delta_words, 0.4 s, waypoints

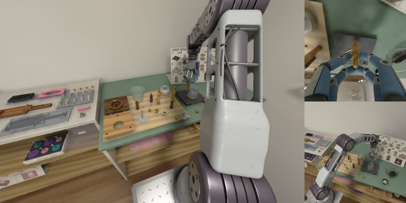R 282 391 641, 12 97 -22, 88 -1 47, 18, tips 18 -16 146, 18 18 146, -18 7 143, -18 -7 143. Head -18 43. Camera 1313, 0 68 74, 100 0 0

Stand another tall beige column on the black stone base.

R up 6 tipleft 1 open 11t500493501i500507501m500514503r500486503 E499500
